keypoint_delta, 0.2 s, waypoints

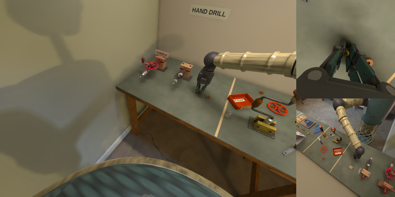R 351 587 621, 0 100 0, 83 0 -56, 13. Base. Camera 1388, 0 73 68, 100 0 0

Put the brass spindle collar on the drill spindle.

R489487492521500506500500521 B500500500
